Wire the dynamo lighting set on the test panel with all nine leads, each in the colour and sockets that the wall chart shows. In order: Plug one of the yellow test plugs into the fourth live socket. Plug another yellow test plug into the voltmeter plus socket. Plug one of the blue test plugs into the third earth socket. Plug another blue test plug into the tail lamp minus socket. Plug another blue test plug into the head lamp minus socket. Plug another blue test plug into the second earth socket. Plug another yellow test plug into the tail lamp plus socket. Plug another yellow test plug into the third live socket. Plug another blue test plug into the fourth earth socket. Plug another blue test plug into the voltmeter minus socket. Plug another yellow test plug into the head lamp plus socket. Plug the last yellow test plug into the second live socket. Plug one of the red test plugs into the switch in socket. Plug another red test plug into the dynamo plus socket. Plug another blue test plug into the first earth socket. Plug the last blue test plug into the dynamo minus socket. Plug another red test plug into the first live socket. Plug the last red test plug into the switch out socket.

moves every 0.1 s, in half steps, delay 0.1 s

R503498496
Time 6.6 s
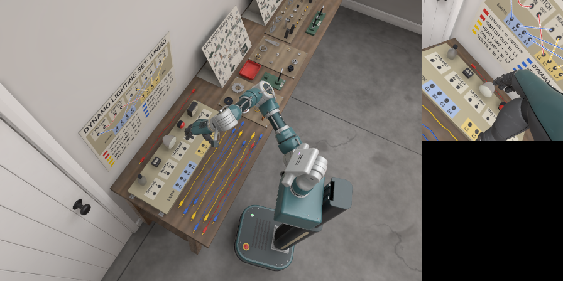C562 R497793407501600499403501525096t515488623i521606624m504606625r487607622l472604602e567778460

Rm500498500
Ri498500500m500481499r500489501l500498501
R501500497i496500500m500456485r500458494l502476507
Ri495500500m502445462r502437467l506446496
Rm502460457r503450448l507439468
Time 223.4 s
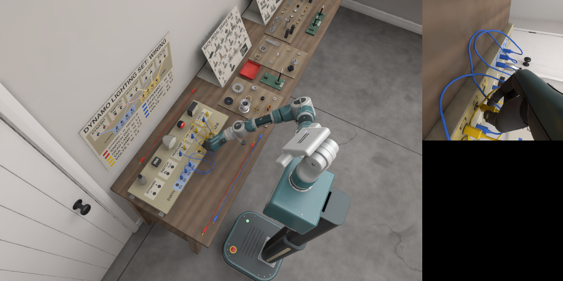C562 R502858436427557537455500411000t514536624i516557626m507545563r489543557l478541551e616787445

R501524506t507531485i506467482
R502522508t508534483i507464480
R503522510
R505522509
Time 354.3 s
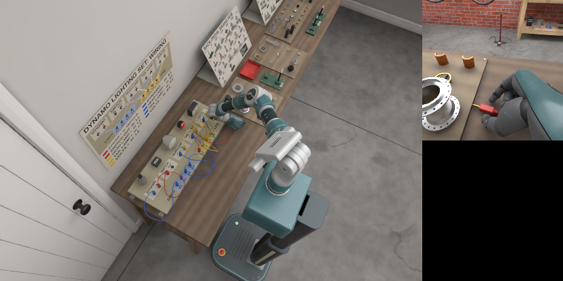C562 R554869479535581546580500440012t515528624i515567625m507544574r490540566l479539560e562770448

R501508497
R501498497t499499500
hold
hold
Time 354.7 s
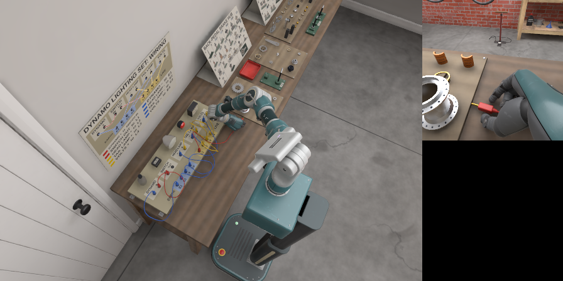C562 R553870479535581547580500440012t516528624i515566625m507544574r490540566l479539560e561771448

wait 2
Rt499499500
R503498498t499503500i500496500
Rt499505500i500495500
Ri501494500
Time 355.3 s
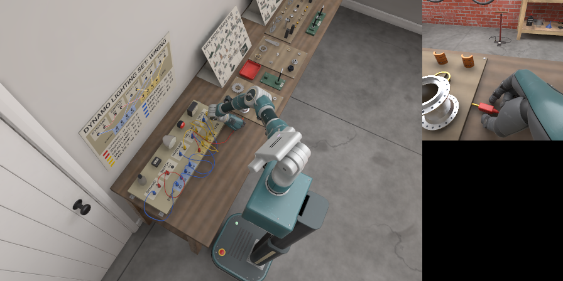C562 R554870479535581546580500440010t515529624i515565626m507544574r490540566l479539560e561771448

R501500497t500505500i501494500
Rt500504500i501494500
Rt500504500i501494500
Rt499503500i500499500
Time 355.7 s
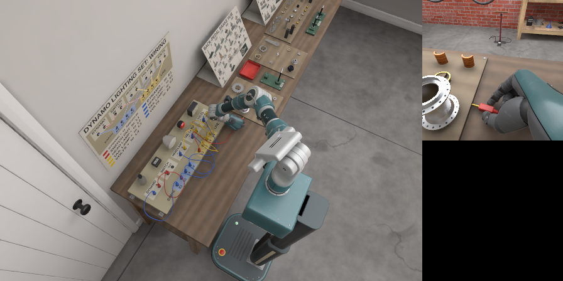C562 R554870479535581547580500440003t516533625i516558626m507544574r490540566l479539560e561771448

Rt500505498i501495498l500500499
Rt500511496i502489496m500500497r500500497l500500497
Rt500514495i502486494
Rt500509497i501491497m500500497r500500497l501500497
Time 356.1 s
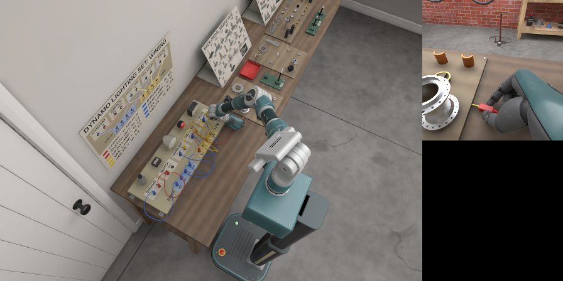C562 R554870479535581546580500440001t516534624i517557626m507544572r490540564l479539558e561771448

Rt499505498i500494498m500500497r500500497l501501498
Ri501494498m500500497l501501498
Rm500500497r500500497l500500498
Rt500506499m500500497r500501498l500500498
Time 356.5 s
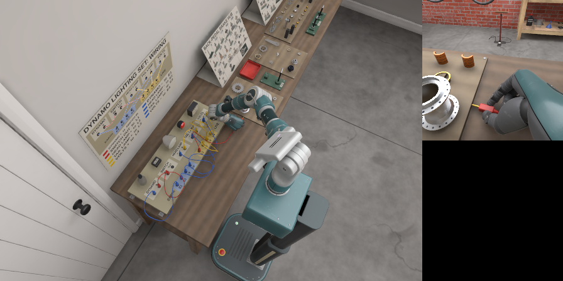C562 R554870479535581546580500440001t516534624i516557625m507544568r490540561l479540555e561771448

hold
hold
R499482494m500500499r500501499l500501499
R494462490497500504500
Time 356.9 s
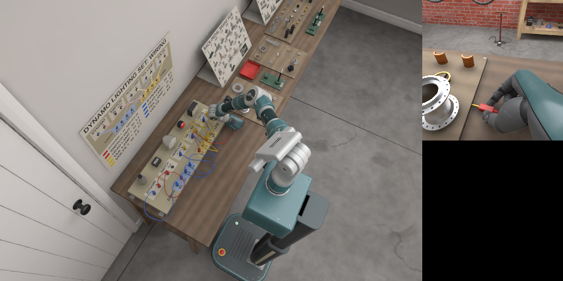C562 R554870479535581546580500440001t516534624i516557625m507544566r490541559l479540553e561771448

R489432481490502515500r499501499
R483408473481504527500t500507498
R471392461471506539500t500509497i501492497m500500499r500501499l500500499
R460388449466508546500t501510497i502490497m500500498r500501498
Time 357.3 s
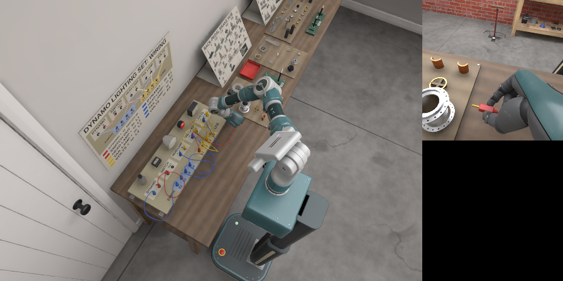C562 R550855475525589538579505438001t515534624i516557625m507544566r490542558l478541553e571761452

R446396441467512551500t502511496i502489496m500501498
R435406433467514551500t502512496i502488495l500501499
R423420428467516551500t502514496i502486495m500500499r500501499
R416432423467518553500
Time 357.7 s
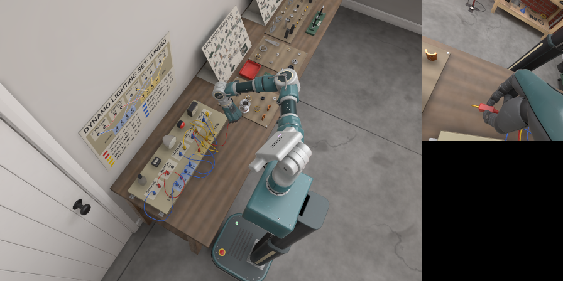C562 R537835462492599515569516430001t515534624i516556625m507545564r490542557l478542551e590750454

R411444419469522552500i502487495
R409454415471526551500
R405464416471530551500e517496497
R401474413473534550500
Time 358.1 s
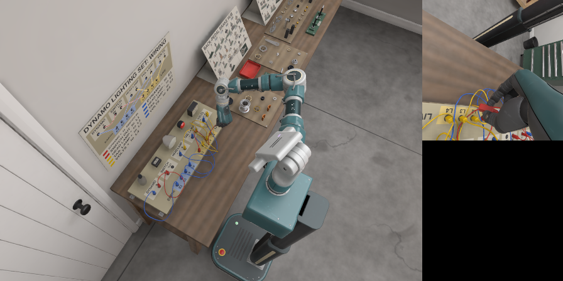C562 R518823445459591499550522416001t515535624i516556625m507545563r490543556l478542551e597748452

R397482413474538549500
R396492412477540545500
R393500411478544542500
R391510412479548537500
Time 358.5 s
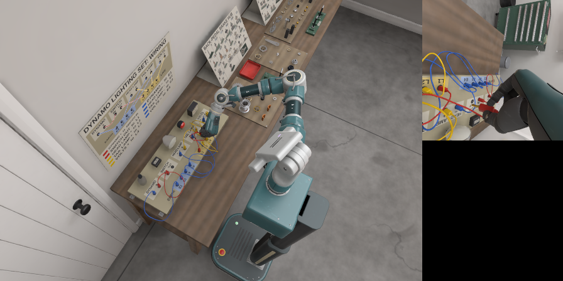C562 R496819428432573500519517403001t515535624i516556625m507545563r490543556l478542551e597749452

R390520415481552531500e435526507
R393530415482554526500e404510508
R408538425483548519500e376490503
R424544437486540512500e364482494
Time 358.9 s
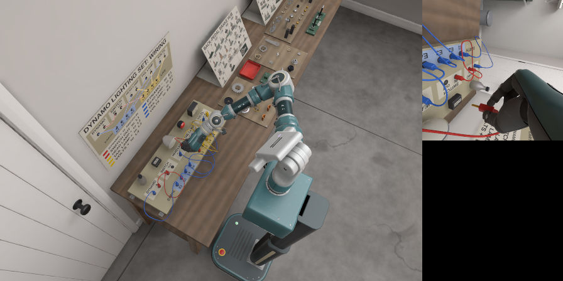C562 R474823412422560518480504402001t515535624i516556625m507545563r490543556l478542551e584753454

R436552451490536508500e374500483
R453574462495532503500
R470592471497524502500
R488594482
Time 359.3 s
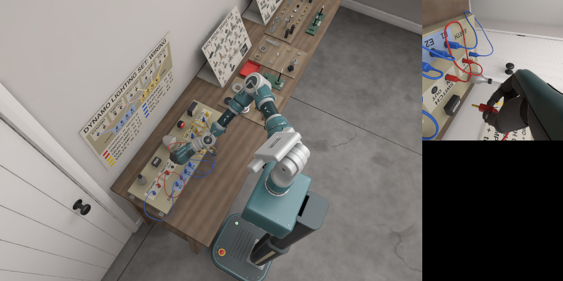C562 R462835404426559532458497409001t516535624i516556625m507545563r490543556l478542551e558752451

R500580491e486564483
R504556495
R502536495500500500500t502509497i502491497
R500518496t502506498i501495498
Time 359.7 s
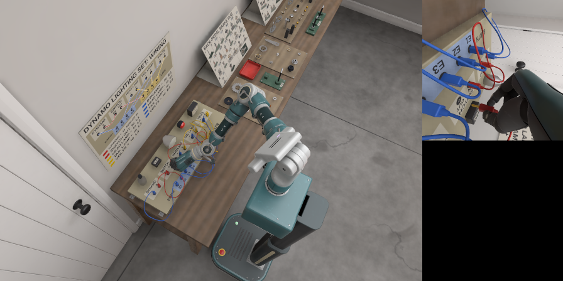C562 R461850403427559535455496411001t516535624i516556625m507545563r490543556l478542551e553765447

Rt501506498m500500501r500500501l501499501
Rr500499501
hold
hold
R503504496503500501500
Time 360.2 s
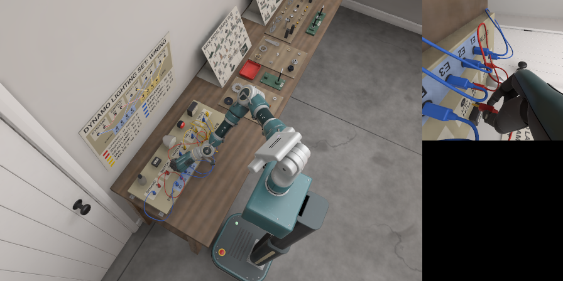C562 R461851403427559535455496411001t516535624i516557625m507545564r490542557l478541552e553767447

R503510496
R503514496504500500500
R501512497505500502500
R501510497
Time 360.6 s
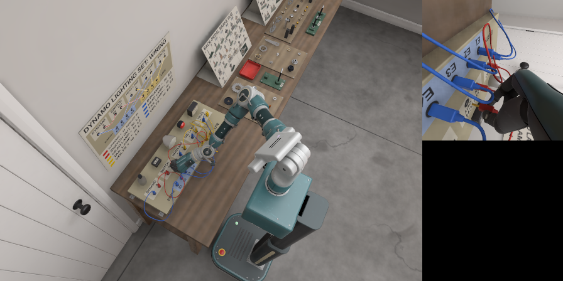C562 R461854403427558536455498411001t516535624i516557625m507545564r490542557l478541552e553768446

R501510497
R501508497
R503508496
R501506497
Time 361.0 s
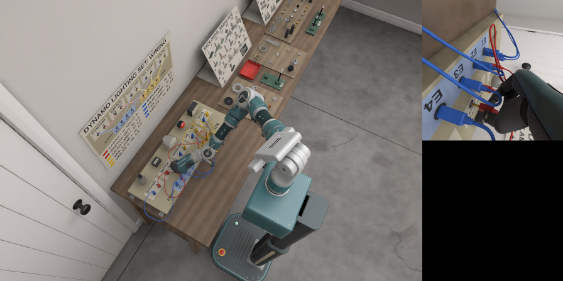C562 R461856403426557536455499411001t516535624i516557625m507545564r490542557l478541552e553770445

R501504497
R501502497
hold
hold
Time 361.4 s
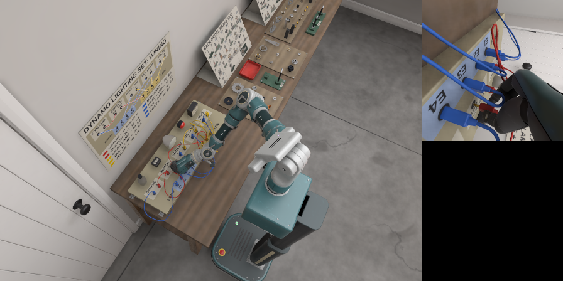C562 R461857403426557536455499411001t516535624i516557625m507545564r490542557l478541552e553771445

hold
R501500497t500510497i502489496m500500501r500500501l500500501
R502502499t501515495i503484494r499500500
R502508499m499500500r500501499l500500499
R503512501i502484494m500500499
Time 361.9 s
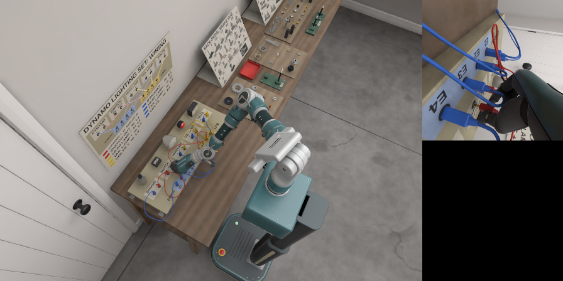C562 R461857403426557536455499411001t516535624i517557625m507545565r490542558l478541553e553771445

R504518503t501518493i502481492m500500498l500501499
R505520504t502521491i503477490r500500499
R503524505t503524490i505474488
R503524505t504527488i506471486
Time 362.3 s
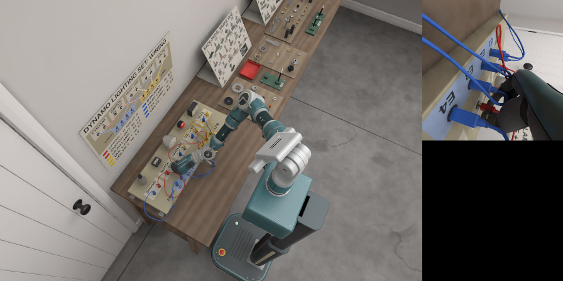C562 R461859403426557536455498411000t515536623i516557625m507545563r490543557l478542551e553773445

R503522505t506529486i506467482
R504522507t507530485i507466481e495508496
R506522506
R509522504i507465481
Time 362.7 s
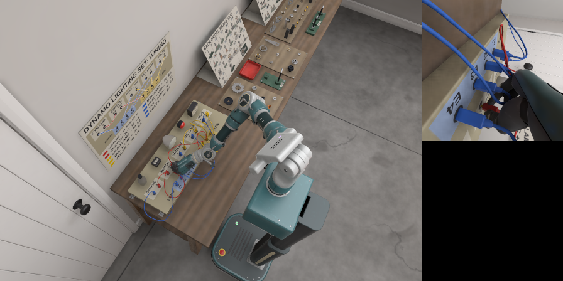C562 R461860404426556536455497411000t511538623i516558626m507545563r490543556l478542551e554775444

hold
hold
hold
R503510501t508526488i507468483m500500501
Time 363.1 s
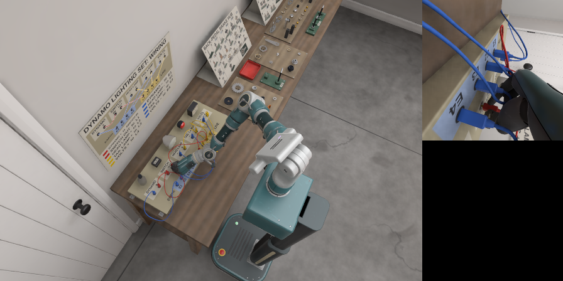C562 R462860404425556535455497411000t511539622i516559626m507545563r490543556l478542551e554775444

R501500497t506513495i503481492m500498503r500500503l500499501
R501500497t504498501i500498499m500500506r500497506l501498504
R501500497t503493502i499505500m500499506r500498505l501498505
R501488497t503492502m500500505
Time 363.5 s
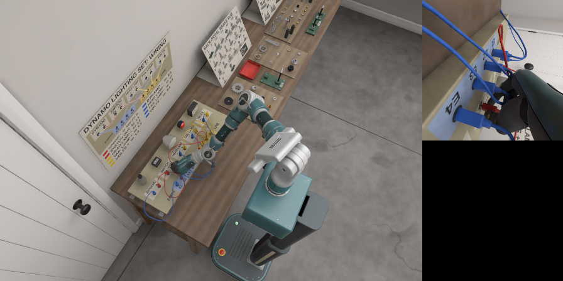C562 R461860404426557536455498411001t513536623i515560626m507544567r490541560l478540554e553774444

R498476497t502493501i500504499r500500502
R494472494m499500502r500500502l500500502
R494476494t500499500i500501500m499500502r500500502
R495484496t500501500i500500501m500500502r500500502l500500502
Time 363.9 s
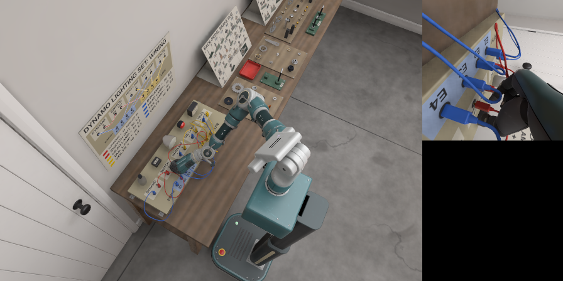C562 R461856404427557536455499411010t516529625i516564625m506543571r490541563l478540557e553771445

Rm500500502r500500502
R501498497i500499500m500500502r500500502
Rt499503500i500496500l501499501
Rt499505500i500494500
Rt499505500i500494500
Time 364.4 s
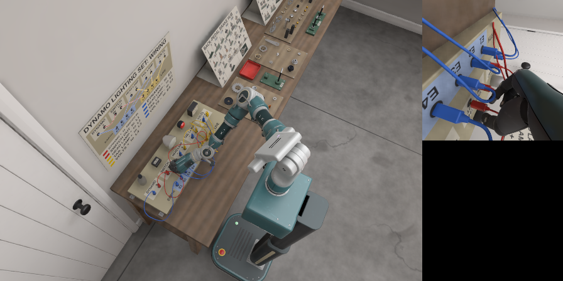C562 R460855403426557536455499411008t515530625i516563626m506543574r490540566l478539559e553770446

Rt500505500i501493500
Rt500505500i501494500
Rt500505500i501493500
Rt500501499i500497499
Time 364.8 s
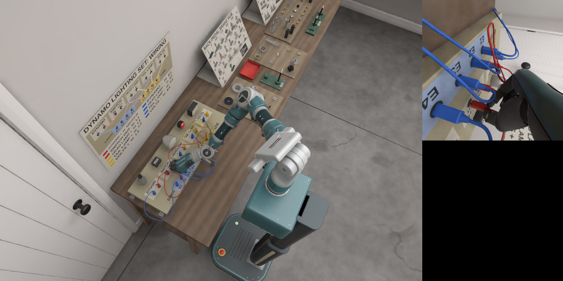C562 R460855403426557536455499411000t515536625i516556626m506543574r490540566l479539560e553770446

R501502497t501510497i502488496m500500499r500500499l500500499
R502508499t502519494i503481493m500500497r500500497l500500498
R503512501t503524491i504478490l501500497
R505520504t503527490i503476489m500500497r500500497
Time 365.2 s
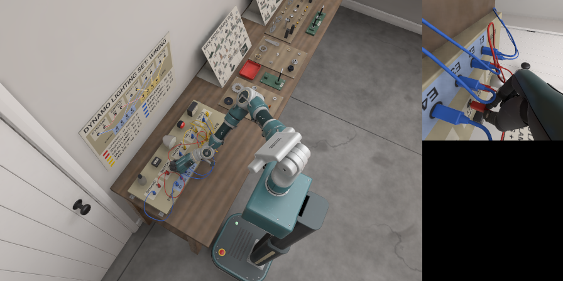C562 R460855403426557536455499411000t515536625i518552626m506543573r490540565l479539559e553770445

R507526508t502528489i501476488m500500497r500500497l501501497
R507528508m500500497r500500497e500510496
R507530508m500500497r500500497l500500498
R507532508m500500497r500500497l500500498
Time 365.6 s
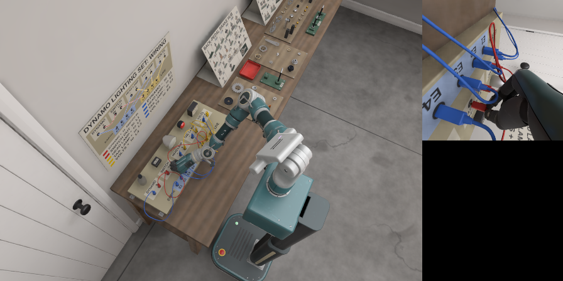C562 R460855403425556536455498411000t513538625i516553626m506543569r490540561l480540555e553772445

R502526508
Rm500500497r500501497l500501498
hold
hold
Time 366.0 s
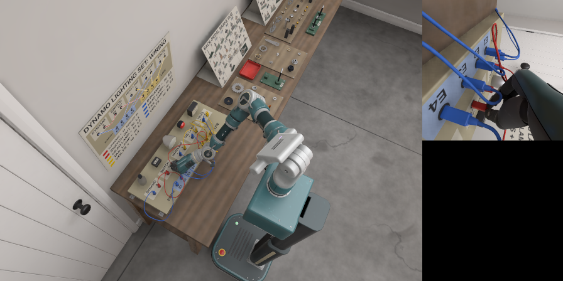C562 R461856403425555536455497411000t512539625i516553626m506543566r491540558l479540553e553772445

R502512503t505522491i505476489r499500500
R501500497t504509496i502490496m500500504r500499502l500500503
R500500496t503494499i500507499m500500508r500500505l500501505
R501498497t502489500i499513499m500500509r500499505l500499506
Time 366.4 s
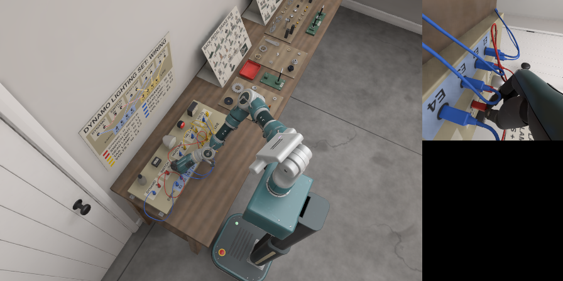C562 R461856403426557536455498411000t513539625i516554626m506543565r490541558l479540552e553772445

R506484494499502498500t501488500i498514499m500500505l500500503
R513464490498506497500m500500502r500500502l500500502
R527440492490518490500t500497500i499503500m500500501r500500502l500500501
R545426498483532482500i500499500r500500502l501499502e523436524
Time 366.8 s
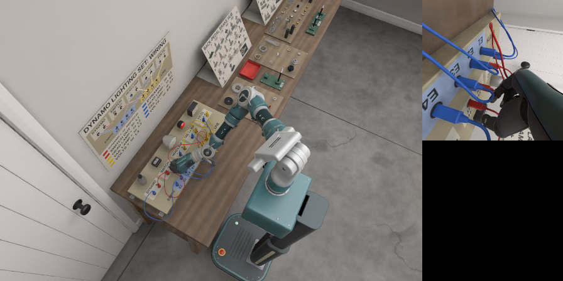C562 R462853403428558537453498412013t515527624i515567625m506543574r490540563l478540558e553768446

R568432508477544479500t500501500r500500502l500499501e551450526
R589448517471552477500r500500502l500499501e571466525
R601464526469556481500e585478521
R603474532466556485500e598486516
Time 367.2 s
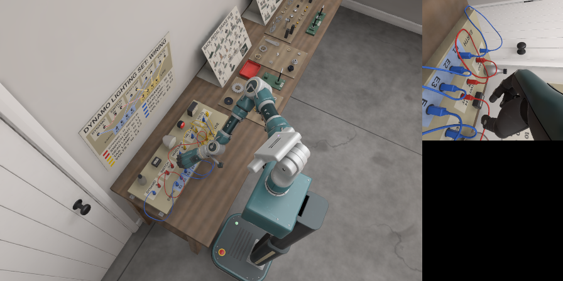C562 R476841405449574544430494429013t515527624i515567625m506543574r490540565l478539559e562758451

R605484536463556491500e613492510
R606488537459554496500e627488502
R607492539456552499500
R608494541454550500500
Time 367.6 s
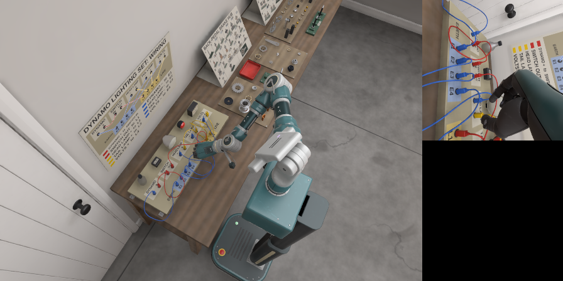C562 R498837412471588538408485464013t515527624i515567625m506543574r490540566l478539560e585755453

R608496543452546504500
R608498543450544505500
R611500543447542504500
R611500543446540505500
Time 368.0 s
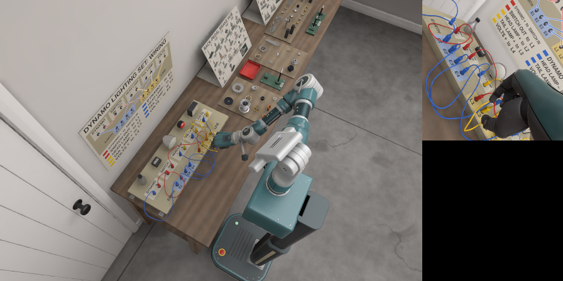C562 R521836420478597514403477504013t515527624i515567625m506543574r490540566l478539560e615749446

R612502545446538505500e624468410
R612504545443536504500
R608502541443534504500
R600502536443532504500
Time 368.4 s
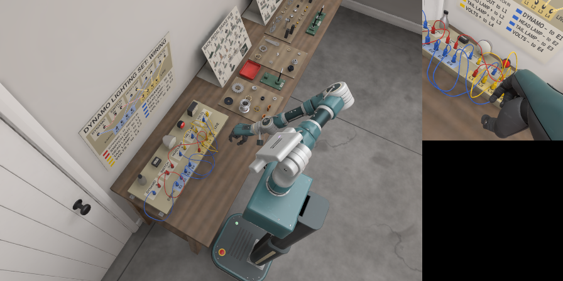C562 R543837429474595482409482539013t515527624i515567625m506543574r490540566l478539560e641743429

R585502533449528503500
R568500528458522503500
R545496519475514500500
R524492510488506500500
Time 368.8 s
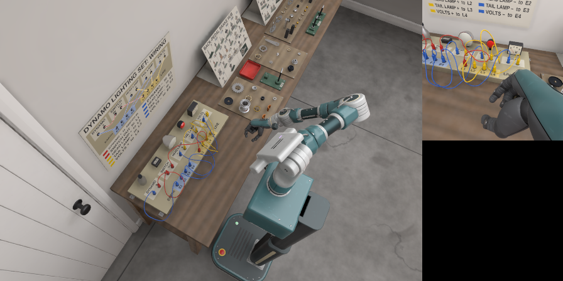C562 R562836435464582456420497560013t515527624i515567625m506543574r490540566l478539560e651741417

R508492502
hold
hold
hold
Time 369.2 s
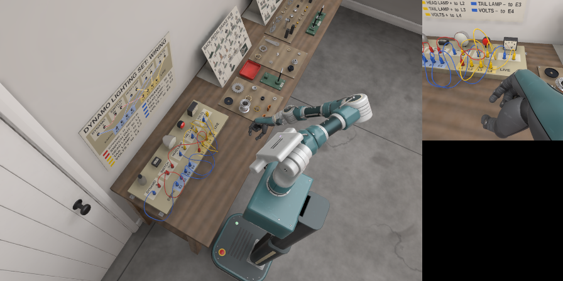C562 R565835437463580452422500562013t515527624i515567625m506543574r490540566l478539560e651740416

hold
hold
R495502498
hold
R497502499
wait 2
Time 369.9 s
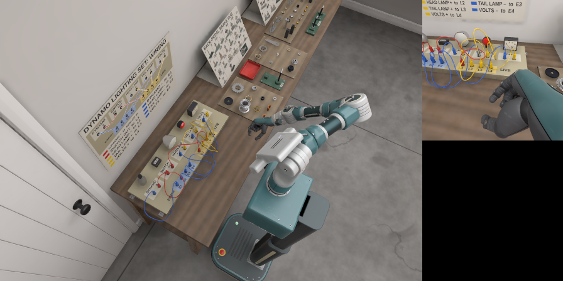C562 R565835437463580453421500562013t515527624i515567625m506543574r490540566l478539560e651740416

hold
hold
hold
hold
